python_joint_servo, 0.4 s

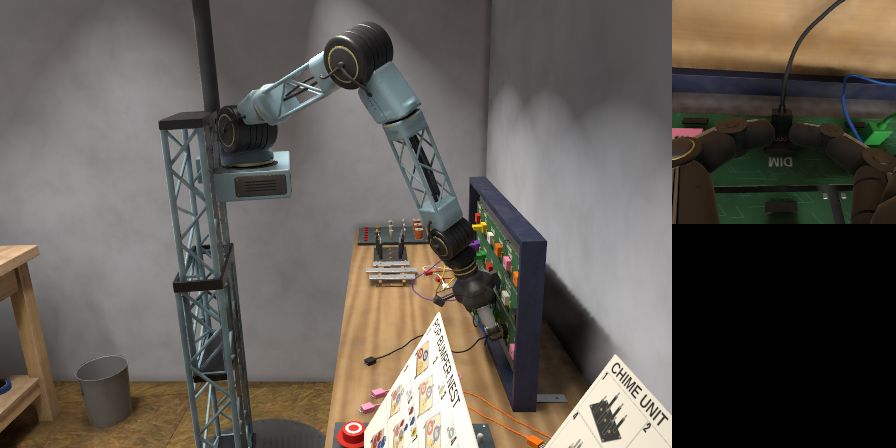R joints 55 65 20 103 16 -3 -147, 652 -388 106, 40 0 -92, 12 99 6, 12, tips 0 -21 158, 30 123 158, 0 15 159, -30 123 159. Torso joints 810. Base. Camera 187 -1568 753, 7 96 -28, 100 -9 -5
arm.servo_j([0.966, 1.132, 0.355, 1.802, 0.272, -0.044, -2.566])
arm.gripper.move(0.012)
arm.move_thumb(0.000, -0.021, 0.158)
arm.move_index(0.030, 0.123, 0.158)
arm.move_middle(0.000, 0.015, 0.159)
arm.move_ring(-0.030, 0.123, 0.159)
torso.move(0.810)
base.move(0.000, 0.000, 0.000)

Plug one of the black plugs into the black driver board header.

arm.servo_j([1.027, 1.124, 0.383, 1.882, 0.230, -0.098, -2.571])
arm.gripper.move(0.000)
arm.move_thumb(0.000, -0.012, 0.153)
arm.move_index(0.030, 0.122, 0.159)
arm.move_middle(0.000, 0.001, 0.151)
